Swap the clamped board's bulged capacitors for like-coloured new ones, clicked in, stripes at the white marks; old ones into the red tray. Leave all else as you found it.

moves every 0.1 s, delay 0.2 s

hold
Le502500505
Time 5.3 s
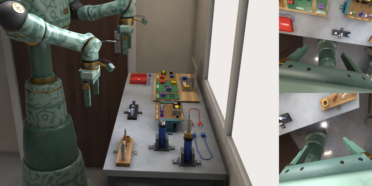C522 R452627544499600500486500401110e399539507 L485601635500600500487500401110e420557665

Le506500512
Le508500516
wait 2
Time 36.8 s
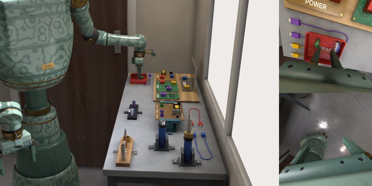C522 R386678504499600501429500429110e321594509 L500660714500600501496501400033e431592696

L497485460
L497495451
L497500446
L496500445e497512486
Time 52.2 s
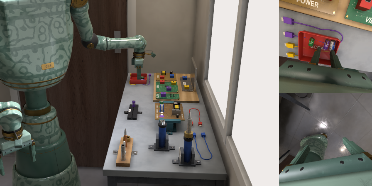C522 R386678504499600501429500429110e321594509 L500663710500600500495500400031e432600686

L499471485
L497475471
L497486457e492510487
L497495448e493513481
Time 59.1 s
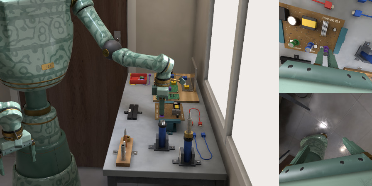C522 R386678504499600501429500429110e320594509 L524653569500600500495500400015e468594615

L500511501
L500512501
hold
hold
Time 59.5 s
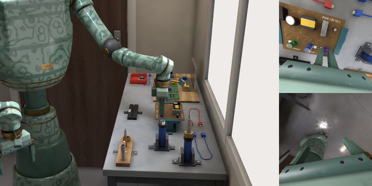C522 R385678504500600500429500429110e320594509 L524654569501600500495500400015e469594615

hold
L499506501
L499503501
L499501501
L499499501
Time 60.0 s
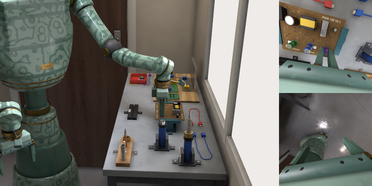C522 R386678504500600501429500429110e320594509 L525655569501600500495500400015e468594615

hold
hold
L499499501500500500518
hold
hold
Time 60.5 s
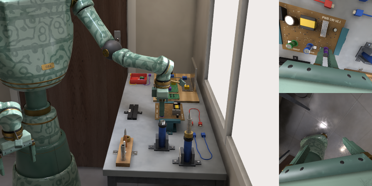C522 R386678504499600501429500429110e320594509 L525655569500600500495500400015e468595615

L500499500
hold
hold
hold
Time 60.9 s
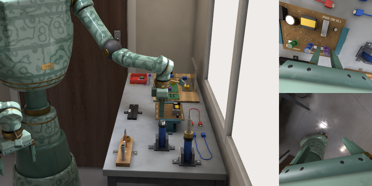C522 R386678504499600501429500429110e320594509 L524654570500600500495500400033e468594615

L500487500
L500473500500500500518
L499459500
L499452500
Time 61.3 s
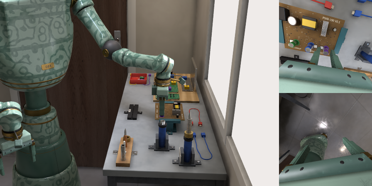C522 R386678504499600501429500429110e320594509 L525649569500600500495500400037e467595615

L500459500
L500471500
L500486500
hold
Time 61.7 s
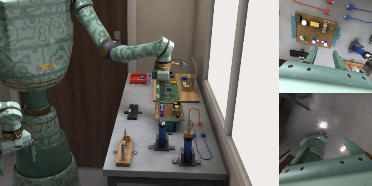C522 R386678504499600501429500429110e320594509 L524633569501600500495500400051e465593609

hold
hold
hold
hold
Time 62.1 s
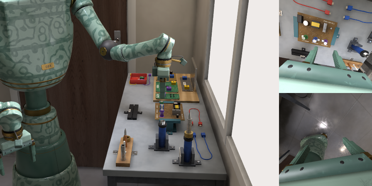C522 R386678504499600501429500429110e321594509 L524631569500600500495500400051e465593608

hold
hold
hold
hold
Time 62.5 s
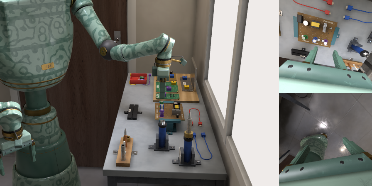C522 R386678504499600501429500429110e320594509 L524631569500600500495500400051e465593608

hold
hold
hold
hold
